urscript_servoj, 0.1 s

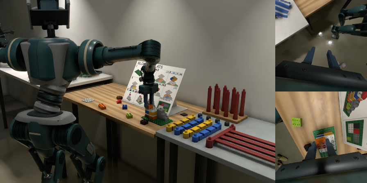R joints 55 110 -81 127 -96 64 143, 241 -454 82, 0 0 -100, 84 -54 0, 30. L joints 98 102 -69 98 114 -113 -70, 285 501 322, 9 -33 -94, -97 -24 -1, 40. Torso joints 338. Base. Camera -1185 -809 584, 92 27 -28, 28 -96 -1
servoj([0.9580, 1.9146, -1.4151, 2.2227, -1.6750, 1.1098, 2.4876]) # right
rq_move(185) # right
servoj([1.7140, 1.7765, -1.2127, 1.7178, 1.9898, -1.9664, -1.2161]) # left
rq_move(161) # left
set_torso([0.338])
set_base([0.000, 0.000, 0.0000])

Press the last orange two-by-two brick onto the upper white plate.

servoj([0.9560, 1.9165, -1.4187, 2.2228, -1.6765, 1.1047, 2.4857]) # right
rq_move(255) # right
set_base([0.000, 0.000, -0.0002])
